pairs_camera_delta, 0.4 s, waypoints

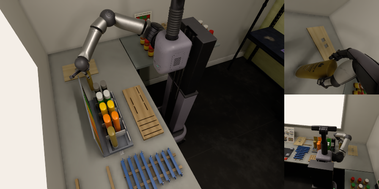R -350 -130 1108, 14 53 84, -49 -70 52, 56, tips 13 5 105, 20 74 105, 5 74 105, -8 34 55. Base. Camera 955, 1 -60 -80

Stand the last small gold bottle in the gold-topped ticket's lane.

position x=+0 y=+0 z=+0 grip=-22 thumb thumb_x=+0 thumb_y=+1 thumb_z=+0 index index_x=+0 index_y=-6 index_z=+0 middle middle_x=+1 middle_y=-4 middle_z=+0 ring ring_x=+0 ring_y=+0 ring_z=+0
